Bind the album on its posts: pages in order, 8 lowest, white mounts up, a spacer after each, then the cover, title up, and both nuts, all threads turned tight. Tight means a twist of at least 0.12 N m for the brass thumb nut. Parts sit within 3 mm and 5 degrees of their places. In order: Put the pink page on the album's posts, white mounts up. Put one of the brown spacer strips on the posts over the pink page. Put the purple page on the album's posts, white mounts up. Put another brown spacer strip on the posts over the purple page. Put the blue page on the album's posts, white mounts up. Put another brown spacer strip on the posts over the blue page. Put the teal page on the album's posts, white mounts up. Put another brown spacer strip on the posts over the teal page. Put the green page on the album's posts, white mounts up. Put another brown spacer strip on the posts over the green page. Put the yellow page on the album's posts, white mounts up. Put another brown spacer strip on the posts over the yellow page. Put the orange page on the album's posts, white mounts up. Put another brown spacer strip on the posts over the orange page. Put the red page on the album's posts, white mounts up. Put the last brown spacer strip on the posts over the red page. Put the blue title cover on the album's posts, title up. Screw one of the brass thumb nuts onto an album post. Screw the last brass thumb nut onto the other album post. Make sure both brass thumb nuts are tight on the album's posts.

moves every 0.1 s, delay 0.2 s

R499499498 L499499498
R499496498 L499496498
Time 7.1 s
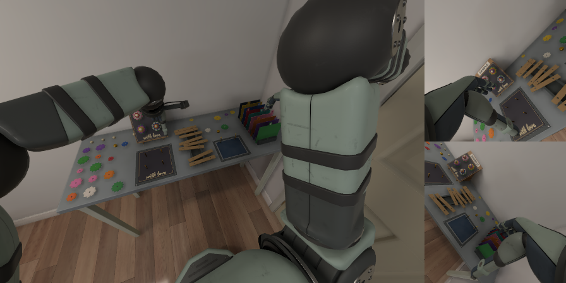C548 R555579353500600500457500590080t513490603i518589604m503590605r489590602e527510289 L454590351500600499542499409081t513510603i518411604m503411605r489410602e438528267 E474548

R500489498e500492501 L499489498e501492501
R500481499e500483501 L500481498e501484501
R500476499e500478501 L500476498e501479501
R499476498e500479501 L500477498e501480501
R499480498e499480503 L499480499e500481502
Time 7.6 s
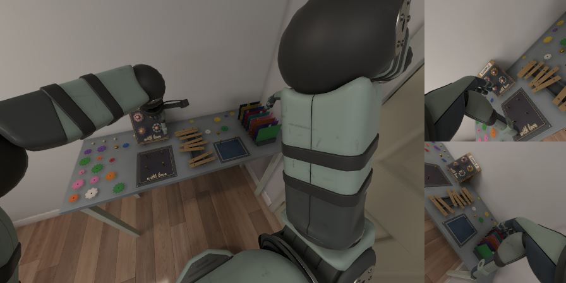C548 R555578353500600500457500590080t513490603i518589604m503590605r489590602e527511289 L454589351500600499542499409081t513510603i518411604m503411605r489410602e439528267 E474548

R499488498e499486504 L499488499e500487503
hold
hold
R500499499
hold
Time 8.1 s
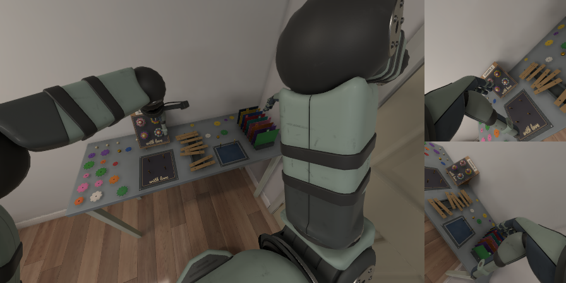C548 R555579352500600500457500590080t513490603i518589604m503590605r489590602e526510289 L454590351500600499542499409081t513510603i518411604m503411605r489410602e438528268 E474548

hold
B503499497
B510496490
B520491480
B530486469
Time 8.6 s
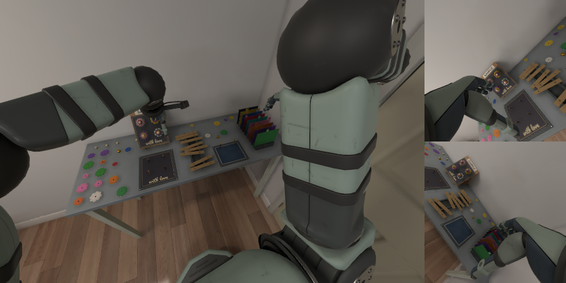C548 R555578353500600500457500590080t513490603i518589604m503590605r489590602e526510290 L454590351500600499542499409081t513510603i518411604m503411605r489410602e438528268 E474548

B539482460
B545480454
B549477450
B551476448
B550476447
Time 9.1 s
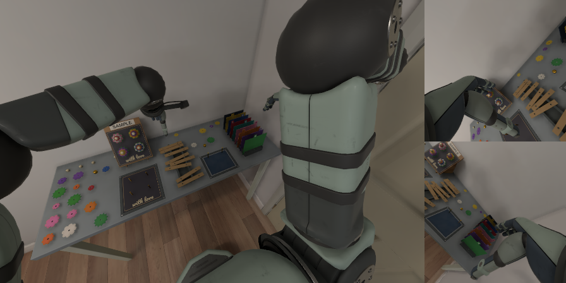C548 R555579353500600500457500590080t513490603i518589604m503590605r489590602e526510287 L453590352500600499542499409081t513510603i518411604m503411605r489410602e438528264 E474548

B548478450
B544479454
B538482461
B529487469
B520492479
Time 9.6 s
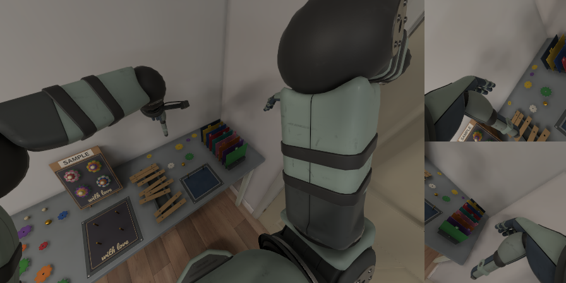C548 R555579352500600500457500590080t513490603i518589604m503590605r489590602e526510286 L454590351500600499542499409081t513510603i518411604m503411605r489410602e438527263 E474548

L499498494 B510496490
hold
hold
hold
hold
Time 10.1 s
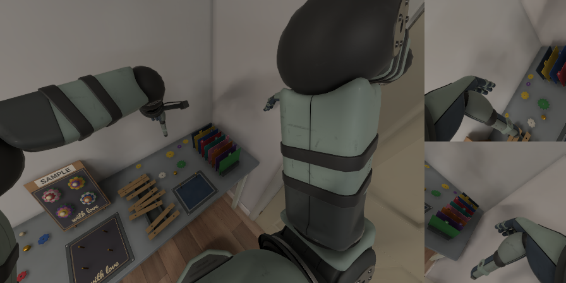C548 R555578352500600500457500590080t513490603i518589604m503590605r489590602e526510288 L454590350500600499543499410081t513510603i518411604m503411605r489410602e438527267 E474548

hold
hold
hold
hold
hold
